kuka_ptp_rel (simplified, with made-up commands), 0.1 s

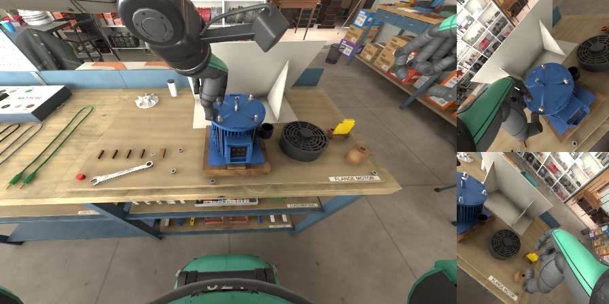R joints 124 95 -77 128 97 -88 25, 382 -328 276, 1 0 -100, 99 17 1, 24, tips 16 20 106, 17 74 107, 7 43 74, -10 40 66, -21 39 60. L joints 128 38 -97 124 80 -75 74, 428 12 203, 0 0 -100, -97 26 1, 12, tips 17 -28 107, 18 -66 108, 6 -43 74, -10 -41 66, -22 -40 58. Torso joints 227. Base. Head -2 43. Camera 144 -3 411, 63 -2 -78, -3 -100 0

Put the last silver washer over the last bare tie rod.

R: GRIP(23.8)
L: PTP_REL {A1 0.09, A2 -0.02, A3 0.20, A4 -0.17, A5 0.25, A6 -0.15, A7 -0.18}
L: GRIP(12.4)
